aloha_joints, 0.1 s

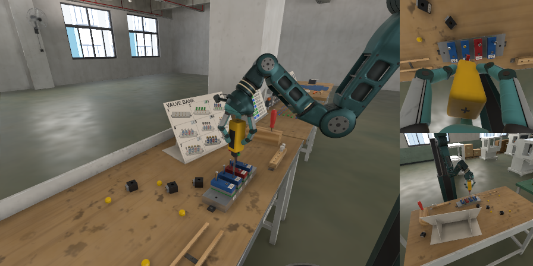R joints -15 12 119 21 -96 153, 447 136 219, 3 -1 -100, -64 -77 -1, 42, tips 0 -28 152, 27 15 152, -25 14 151. Torso joints 842. Base. Camera 224 733 493, 49 -79 -38, -85 -53 1
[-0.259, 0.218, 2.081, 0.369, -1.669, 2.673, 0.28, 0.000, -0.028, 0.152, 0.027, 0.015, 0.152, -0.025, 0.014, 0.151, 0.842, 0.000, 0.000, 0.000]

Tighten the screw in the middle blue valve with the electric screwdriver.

[-0.258, 0.224, 2.089, 0.367, -1.681, 2.680, 0.18, 0.000, -0.005, 0.141, -0.003, -0.002, 0.136, 0.002, 0.001, 0.138, 0.842, 0.000, 0.000, 0.000]
